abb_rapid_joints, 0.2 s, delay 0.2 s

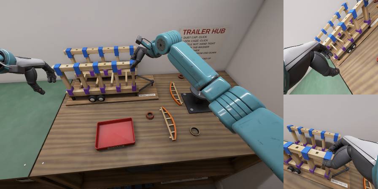R joints 72 0 -47 58 47 -58 48, 654 74 233, -2 60 -80, 100 8 3, 29, tips 17 22 125, 21 66 127, 5 66 125. L joints 92 81 -80 117 70 -68 39, 469 380 243, 0 0 -100, -100 0 0, 50, tips 15 -14 124, 22 -80 125, 4 -79 126. Torso joints 362. Base. Head 3 46. Camera 130 4 560, 70 4 -72, 5 -100 0
T_ROB_R: MoveAbsJ [72.5,0.3,-46.7,57.5,47.1,-57.7,47.9], vmax, fine, tool0;
T_ROB_R: g_MoveTo 29.3;
T_ROB_R: Set_thumb [17.3,21.9,124.6];
T_ROB_R: Set_index [21.4,66.0,126.6];
T_ROB_R: Set_middle [4.7,66.3,125.4];
T_ROB_L: MoveAbsJ [92.3,81.1,-79.9,117.2,70.3,-67.5,39.4], vmax, fine, tool0;
T_ROB_L: g_MoveTo 50.4;
T_ROB_L: Set_thumb [15.4,-14.0,124.2];
T_ROB_L: Set_index [21.6,-79.6,125.0];
T_ROB_L: Set_middle [4.4,-79.2,125.5];
Set_torso [362.5];
Set_base [0.0,0.0,0.0];
Set_head [2.9,45.8];

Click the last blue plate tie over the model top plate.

T_ROB_R: MoveAbsJ [73.2,1.9,-45.9,59.5,48.0,-59.7,47.9], vmax, fine, tool0;
T_ROB_R: g_MoveTo 50.3;
T_ROB_R: Set_thumb [16.2,12.0,124.0];
T_ROB_R: Set_index [21.4,80.2,124.9];
T_ROB_R: Set_middle [4.7,80.6,124.6];
T_ROB_L: MoveAbsJ [92.3,81.1,-79.9,117.2,70.3,-67.6,39.5], vmax, fine, tool0;
T_ROB_L: g_MoveTo 50.3;
T_ROB_L: Set_thumb [15.2,-13.4,124.3];
T_ROB_L: Set_index [21.6,-79.7,125.0];
T_ROB_L: Set_middle [4.4,-79.7,125.1];
Set_base [0.0,-0.2,0.0];
